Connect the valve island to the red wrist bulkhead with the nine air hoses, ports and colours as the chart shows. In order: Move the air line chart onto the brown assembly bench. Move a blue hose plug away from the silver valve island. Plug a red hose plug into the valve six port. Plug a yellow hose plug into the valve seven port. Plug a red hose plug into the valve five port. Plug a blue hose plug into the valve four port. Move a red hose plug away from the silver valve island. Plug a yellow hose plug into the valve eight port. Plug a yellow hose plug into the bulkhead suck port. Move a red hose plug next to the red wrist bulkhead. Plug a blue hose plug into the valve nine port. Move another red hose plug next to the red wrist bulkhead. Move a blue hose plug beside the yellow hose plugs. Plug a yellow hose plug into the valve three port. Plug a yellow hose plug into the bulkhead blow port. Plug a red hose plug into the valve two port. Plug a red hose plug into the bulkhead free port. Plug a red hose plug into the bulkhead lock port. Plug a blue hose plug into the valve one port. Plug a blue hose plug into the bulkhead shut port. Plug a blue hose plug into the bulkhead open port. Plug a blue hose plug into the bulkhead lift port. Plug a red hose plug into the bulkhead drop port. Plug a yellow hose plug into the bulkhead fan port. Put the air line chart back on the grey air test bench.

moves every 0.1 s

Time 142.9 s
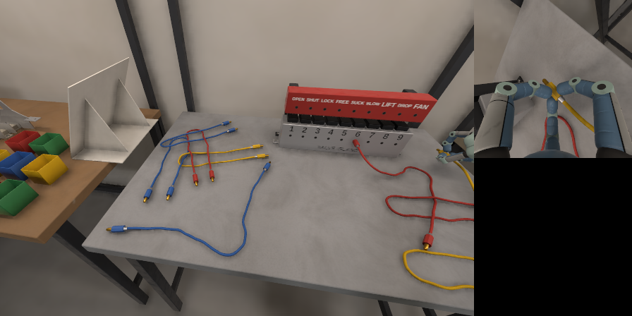C542 R667603368497578563503563422012t500489628i514507631m486507632e603561272

R480483486500475503500i483495487
R472483483500475505500
R464485482500476507500t500500501i484496488m516496488
R458486481499478507500i484497489m516497489
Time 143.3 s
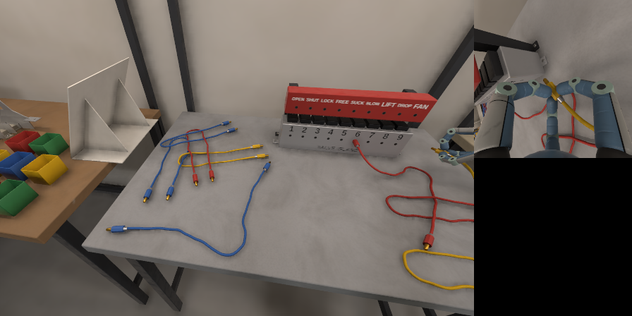C542 R653596361469576557526564428012t500489629i514506631m486506632e607564270

R452488482498482508500t500499501m515497489
R448490485498486510500t500499502i485497489
R445492489497489511500i484497489
R445494493496492511500i484497488m516496488
